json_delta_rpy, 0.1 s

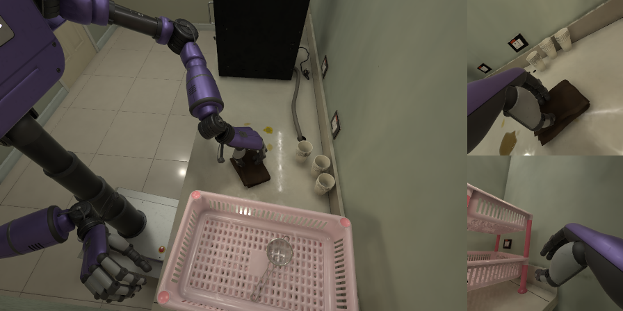R 499 -307 164, 87 -22 -45, 22 -63 74, 50, tips 26 44 218, 37 120 220, 7 120 219, -22 121 213, -48 125 191. L 768 292 41, 4 1 -100, -87 -49 -4, 47, tips 26 -45 218, 41 -118 219, 11 -118 219, -17 -70 116, -37 -68 104. Camera 837 -336 1031, -13 54 -83, 98 21 -1

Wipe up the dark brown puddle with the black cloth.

{"left": {"position": {"x": -6.1, "y": 11.7, "z": 0.2}, "rotation": {"roll": 0.1, "pitch": -0.2, "yaw": 1.4}}}
